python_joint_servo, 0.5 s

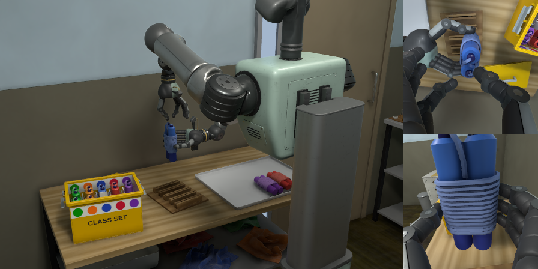R joints 60 5 -66 21 -56 61 99, 654 73 290, 3 100 -1, 100 -3 -1, 68, tips 0 -45 145, 23 41 146, 0 40 146, -23 40 146. L joints 115 6 -125 67 -69 35 54, 644 81 415, 0 -2 -100, 9 100 -2, 64, tips 0 13 145, 23 -68 147, 0 -69 147, -23 -26 147. Torso joints 930. Base. Camera -846 928 963, 78 -53 -35, -56 -83 -1
right.servo_j([1.039, 0.088, -1.154, 0.365, -0.973, 1.070, 1.730])
right.gripper.move(0.068)
right.move_thumb(0.000, -0.045, 0.145)
right.move_index(0.023, 0.041, 0.146)
right.move_middle(0.000, 0.040, 0.146)
right.move_ring(-0.023, 0.040, 0.146)
left.servo_j([2.001, 0.111, -2.175, 1.163, -1.209, 0.612, 0.951])
left.gripper.move(0.064)
left.move_thumb(0.000, 0.013, 0.145)
left.move_index(0.023, -0.068, 0.147)
left.move_middle(0.000, -0.069, 0.147)
left.move_ring(-0.023, -0.026, 0.147)
torso.move(0.930)
base.move(0.000, 0.000, 0.000)

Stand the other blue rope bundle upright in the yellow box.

right.servo_j([1.039, 0.088, -1.153, 0.365, -0.974, 1.069, 1.728])
right.gripper.move(0.053)
right.move_thumb(0.000, -0.013, 0.138)
right.move_index(0.023, 0.023, 0.144)
right.move_middle(0.000, 0.023, 0.144)
right.move_ring(-0.023, 0.022, 0.144)
left.servo_j([1.954, 0.092, -2.220, 1.145, -1.149, 0.602, 0.955])
left.gripper.move(0.068)
left.move_thumb(0.000, 0.033, 0.145)
left.move_index(0.023, -0.050, 0.147)
left.move_middle(0.000, -0.051, 0.147)
left.move_ring(-0.023, -0.032, 0.147)
